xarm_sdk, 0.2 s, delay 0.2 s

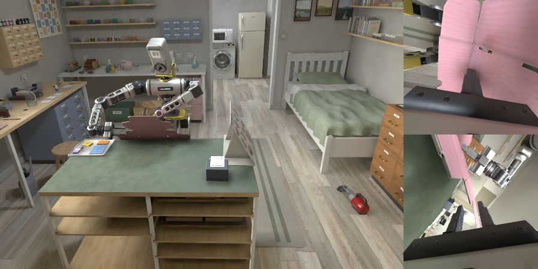R 475 -260 934, 2 100 -4, -74 5 68, 33. L 361 -23 810, 0 0 -100, 100 -6 0, 0. Base. Camera 2218 257 1704, -91 0 -42, 2 100 -3
right.set_servo_cartesian([475.4, -259.9, 933.7, 93.4, 47.4, -178.8])
right.set_gripper_position(253)
left.set_servo_cartesian([360.9, -23.2, 810.4, -179.8, -0.1, 86.5])
left.set_gripper_position(0)
base.move(0.0, 0.0, 0.0)

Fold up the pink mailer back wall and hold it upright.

right.set_servo_cartesian([479.3, -204.5, 934.0, 98.3, 47.3, -171.8])
right.set_gripper_position(206)
left.set_servo_cartesian([361.3, -23.3, 810.2, -179.8, -0.1, 86.5])
